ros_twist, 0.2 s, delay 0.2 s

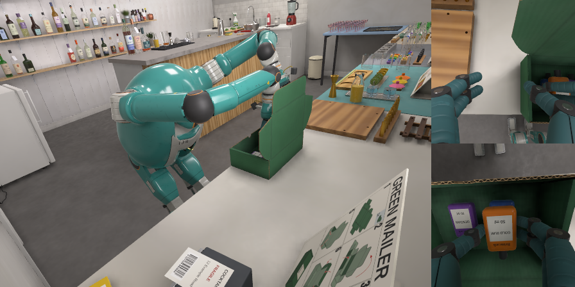R 482 98 863, 0 0 -100, 4 100 0, 44, tips 0 -34 145, 12 26 146, -12 27 147. L 494 246 945, 50 -3 -87, -4 -100 1, 65, tips 0 41 145, 12 -41 147, -12 -40 147. Base. Camera 915 -679 1326, -60 65 -47, 77 63 -11

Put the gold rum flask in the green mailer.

right_twist: {linear: {x: 0.000, y: -0.001, z: -0.011}, angular: {x: 0.00, y: 0.00, z: 0.00}}
right_gripper: {position: 0.029}
right_thumb: {thumb_x: 0.000, thumb_y: 0.000, thumb_z: 0.000}
right_index: {index_x: 0.000, index_y: 0.000, index_z: 0.000}
right_middle: {middle_x: 0.000, middle_y: 0.000, middle_z: 0.000}
left_twist: {linear: {x: 0.000, y: 0.000, z: 0.000}, angular: {x: 0.00, y: 0.00, z: 0.00}}
left_gripper: {position: 0.065}
left_thumb: {thumb_x: 0.000, thumb_y: 0.000, thumb_z: 0.000}
left_index: {index_x: 0.000, index_y: 0.000, index_z: 0.000}
left_middle: {middle_x: 0.000, middle_y: 0.000, middle_z: 0.000}
cmd_vel: {linear: {x: 0.000, y: 0.000}, angular: {z: 0.00}}
